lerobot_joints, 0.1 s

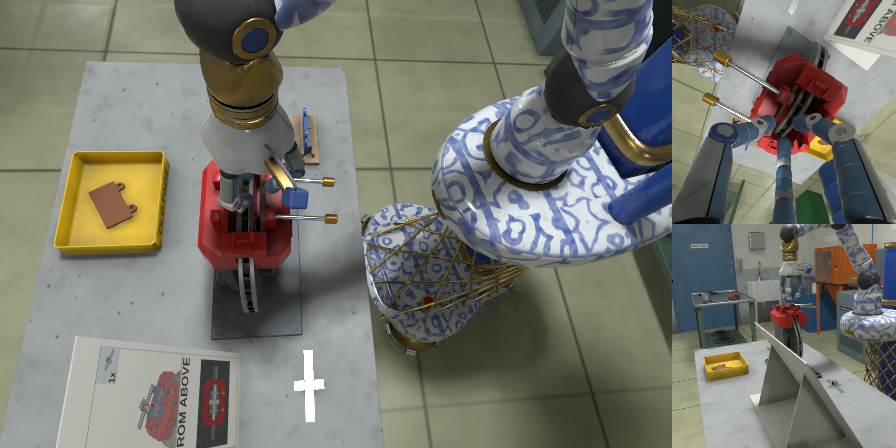R joints 14 26 25 85 -12 71 26, 552 34 307, 1 -1 -100, 98 -22 1, 23, tips 0 -19 147, 17 10 146, -17 10 146. Torso joints 541. Base. Camera 570 286 754, -21 -36 -91, -95 28 11
{"j1.pos": 13.8, "j2.pos": 26.3, "j3.pos": 25.2, "j4.pos": 85.1, "j5.pos": -12.2, "j6.pos": 70.6, "j7.pos": 25.8, "grip.pos": 16, "thumb_x.pos": 0.0, "thumb_y.pos": -19.4, "thumb_z.pos": 146.7, "index_x.pos": 16.9, "index_y.pos": 10.2, "index_z.pos": 146.3, "middle_x.pos": -17.2, "middle_y.pos": 10.0, "middle_z.pos": 146.4, "t1.pos": 541.1, "forward.pos": 0.0, "left.pos": 0.0, "turn_left.pos": 0.0}

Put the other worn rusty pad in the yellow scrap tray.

{"j1.pos": 13.6, "j2.pos": 27.2, "j3.pos": 25.0, "j4.pos": 87.6, "j5.pos": -12.5, "j6.pos": 67.5, "j7.pos": 26.0, "grip.pos": 16, "thumb_x.pos": 0.0, "thumb_y.pos": -19.8, "thumb_z.pos": 146.4, "index_x.pos": 17.1, "index_y.pos": 10.4, "index_z.pos": 146.4, "middle_x.pos": -17.5, "middle_y.pos": 10.2, "middle_z.pos": 146.5, "t1.pos": 541.1, "forward.pos": 0.0, "left.pos": 0.0, "turn_left.pos": 0.0}
